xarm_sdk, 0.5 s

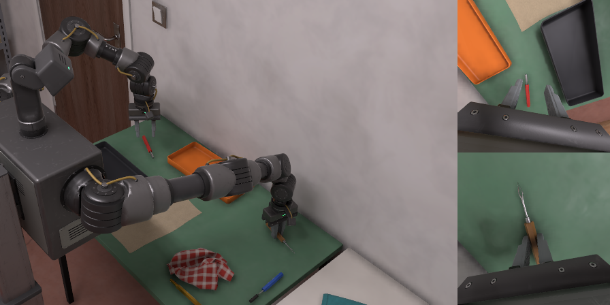R 669 -329 793, 1 0 -100, -98 22 -1, 15. L 576 258 925, 0 0 -100, -79 62 0, 45. Base. Camera -439 -1146 2182, 57 55 -61, 72 -69 5
right.set_servo_cartesian([668.7, -329.0, 792.7, -179.7, -0.1, -102.7])
right.set_gripper_position(120)
left.set_servo_cartesian([575.7, 258.2, 924.8, -179.9, -0.2, -128.1])
left.set_gripper_position(348)
base.move(0.0, 0.0, 0.0)

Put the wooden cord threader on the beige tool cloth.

right.set_servo_cartesian([667.0, -324.3, 849.3, -179.7, -0.1, -102.7])
right.set_gripper_position(0)
left.set_servo_cartesian([631.7, 319.4, 881.8, -180.0, -0.1, -116.7])
base.move(0.1, 0.0, 0.0)
